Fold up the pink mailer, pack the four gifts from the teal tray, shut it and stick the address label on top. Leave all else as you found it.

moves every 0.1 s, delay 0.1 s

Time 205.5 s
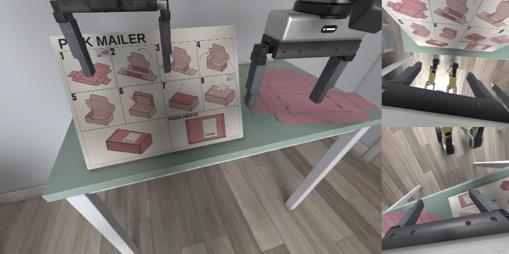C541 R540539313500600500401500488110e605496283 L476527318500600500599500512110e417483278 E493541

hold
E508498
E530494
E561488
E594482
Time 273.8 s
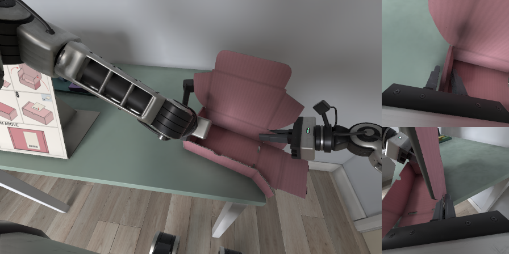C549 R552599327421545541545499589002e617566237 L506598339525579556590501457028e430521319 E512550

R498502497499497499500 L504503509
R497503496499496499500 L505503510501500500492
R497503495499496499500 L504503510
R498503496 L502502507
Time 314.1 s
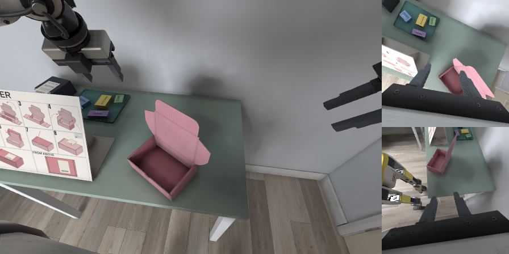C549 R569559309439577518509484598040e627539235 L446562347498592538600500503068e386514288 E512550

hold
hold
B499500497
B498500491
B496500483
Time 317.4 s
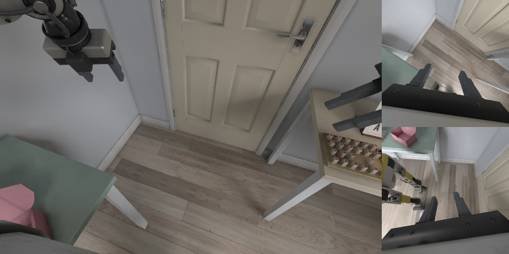C549 R569559309439577519510484598040e628539234 L446562347498592538600500503068e386514289 E512550

R500500501 B490500455
B491500461
B493500468
R499500500 B495500475
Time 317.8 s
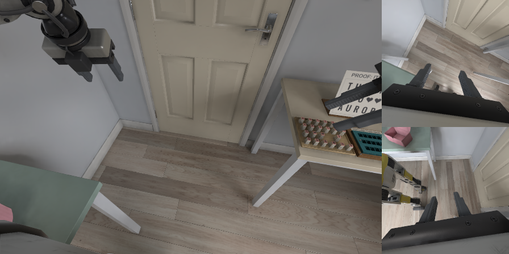C549 R569559309439577519510484598040e627539234 L446562347498592538600500503068e386514288 E512550

B496500481
B497500488
L499500499 B498500495
R499500501 B495500502
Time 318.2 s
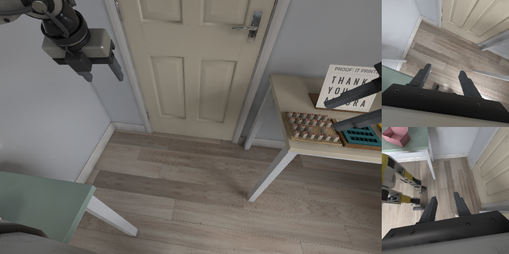C549 R569559309439577519510484598040e627539235 L446562347498592538600500503068e386514288 E512550

B488500509
B478500515
B468500522
L499499498 B460499528
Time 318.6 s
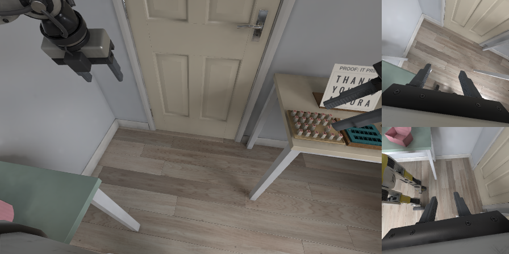C550 R569559309439577519510484598040e627539234 L446562347498593538600500503068e385514288 E512550

B452498534
R500499500500499500500 B445498538
R500499499 B440498542
B436497545
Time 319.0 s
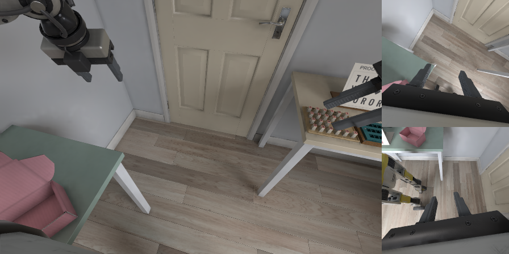C549 R569559309439577518509484598040e627539235 L446562347499592538600500503068e385514288 E512550

L499500500 B433497547
R500500500 B431497549
B431497549
B432497548
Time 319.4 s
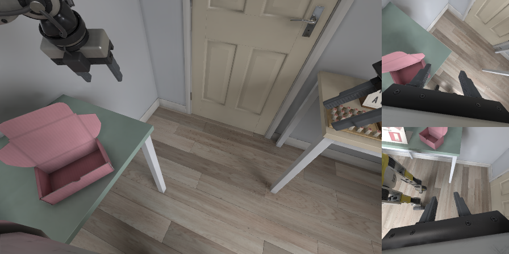C549 R569559309439577518509484598040e627539235 L445562347499592538600500503068e385515288 E512550

L501500500 B434497546
B438497544
B443498541
B449498536
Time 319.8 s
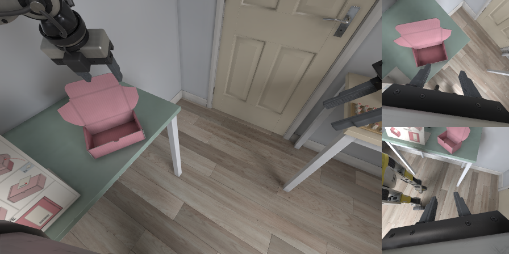C549 R569559309439577518509484598040e627540236 L446562347499592538600500503068e385515288 E512550

B456499531
L501500501 B464499525
B473500519
R501501501 B483500513
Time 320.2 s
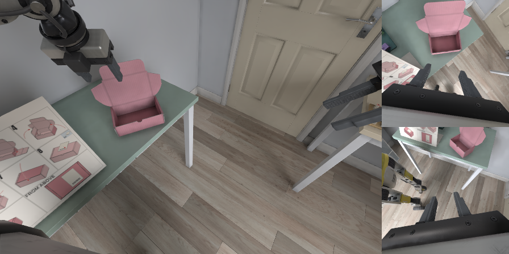C549 R569559309439577518509484598040e627540236 L446562347499592538600500503068e385515288 E512550

R502501500 L502501502 B492500506
hold
hold
hold
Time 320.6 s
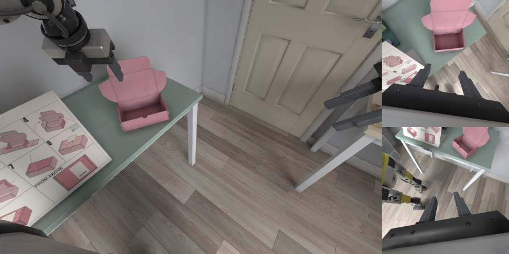C549 R569559309439577518509484598040e627539235 L446562347499592538600500503068e385514288 E512550

R499500500 L499500499
hold
hold
hold
B502500502
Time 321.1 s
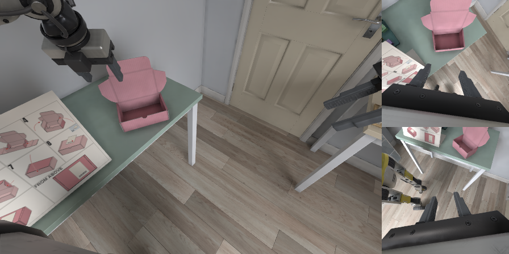C549 R569559309439577518509484598040e627539235 L446562347499592538600500503068e386514288 E512550

B508500509
B519500521
B530501534
L499502502 B541502545
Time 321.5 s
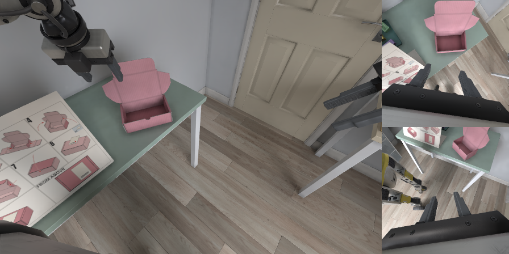C549 R569559309439577518509484598040e627539235 L446562347498592538600500503068e385514288 E512550

R499501502 B549502554
B556503563
B562504569
R499500501 L499500500 B565505573
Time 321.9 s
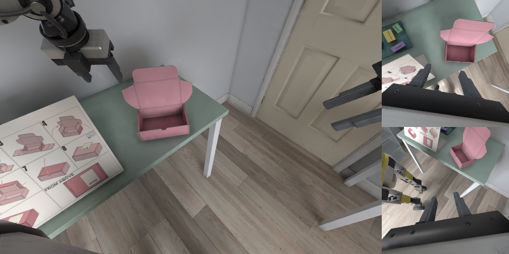C549 R569559309439577518509484598040e627539236 L445562347498592538600500503068e385515288 E512550

B567505575
L499500500 B566505575
B564504573
B560504568
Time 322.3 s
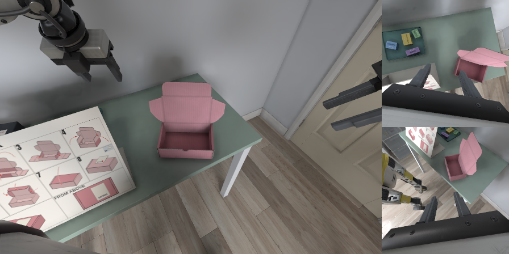C549 R569559309439577518509484598040e627539235 L445562347499592538600500503068e385515287 E512550

B555503561
B547502553
B538502543
L501499499 B528501532
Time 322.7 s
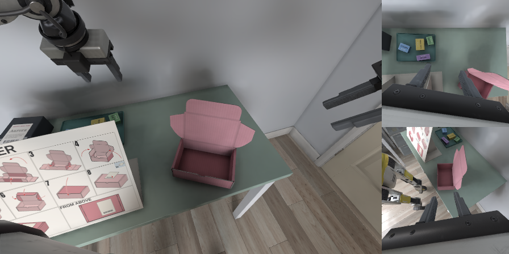C550 R569559309439577518509484598040e627539235 L445562347499593538600500503068e385515287 E512550

R500499498 B517500519
hold
L501499498
R501499498
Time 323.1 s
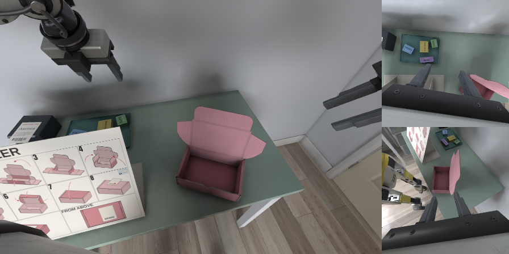C549 R569559309439577518509484598040e627539235 L446562347499592538600500503068e385514288 E512550

hold
hold
hold
hold
R500514501 L487521507500499500500
